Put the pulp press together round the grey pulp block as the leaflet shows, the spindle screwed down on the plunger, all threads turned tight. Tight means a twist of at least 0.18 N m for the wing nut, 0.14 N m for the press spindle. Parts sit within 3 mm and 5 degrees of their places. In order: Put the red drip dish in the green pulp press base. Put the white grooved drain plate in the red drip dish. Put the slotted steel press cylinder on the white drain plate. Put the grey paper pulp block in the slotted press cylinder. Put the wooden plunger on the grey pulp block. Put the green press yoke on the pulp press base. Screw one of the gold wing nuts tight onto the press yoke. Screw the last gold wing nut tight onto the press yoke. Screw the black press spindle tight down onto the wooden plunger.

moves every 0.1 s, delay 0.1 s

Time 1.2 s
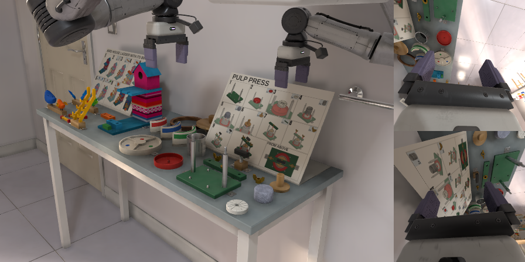C520 R574563529500600500428500431094e643534489 L483545509500600500428500431094e440509441

hold
R500501499
R499504495500502500500
R498508489500504500500e496507484
R497513481500507500500e493512473
R495517474500510500500e490515463
R494518469501512500500e488516455
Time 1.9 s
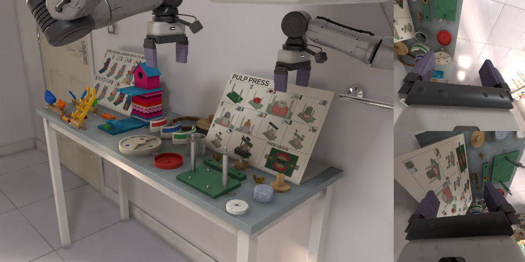C520 R573567523500600500423500437094e641538478 L483545509500600500428500431094e440508441

R493518465501514500500e485514449
R493516461501515500500e482511445
R493513461501516500500e480508443
R493510463501516499500e478504445
R494506467500515498500e478500450
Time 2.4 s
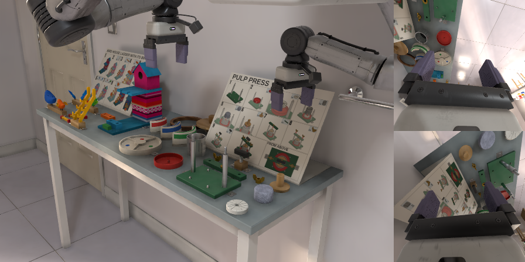C520 R570575505500600502410501457094e634543455 L483545509500600500428500431094e440509441

R494503471500514498500e479498456
R496501477501512499500e483497464
R497500483501508499500e488497474
R498500490500505499500e492498485
hold
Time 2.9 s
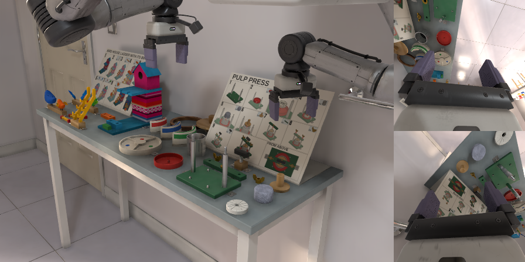C520 R568577491503600502402503479094e625542434 L483545509500600500428500431094e440509441

hold
hold
L497502495500503500500
L493504488500507500500
L487508476500513500500
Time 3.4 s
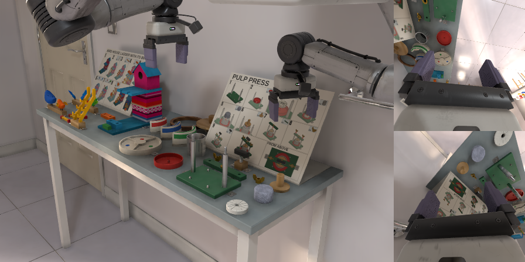C520 R568577491504600502402504481094e624542433 L483545509500600500427500432094e439509440

L482511467500519500500
L477514460500524500500
L475515456500527500460
L474515454499527500460
L475515454499527500460
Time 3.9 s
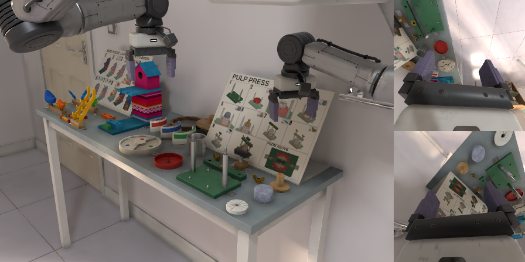C520 R568577491504600502402504481094e624542433 L473552491500600501407500463094e428509423

L474516454500527500500e477490452
L474516453500527500460e479487451
L474515453499527500460
L475515454499527500460
L474516454500527500463
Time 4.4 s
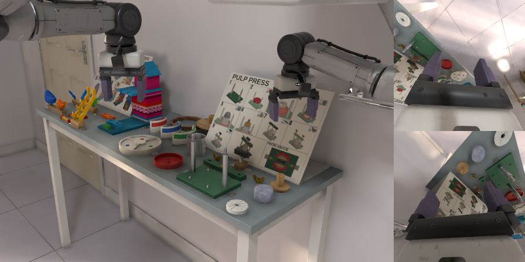C520 R568577490504600502402504481094e624542433 L460560466500600500401500512065e417504397

L474516454500527500500
L474516454500527500500
L474515455500527500500
L474515454500528500500
L474515454499528500500
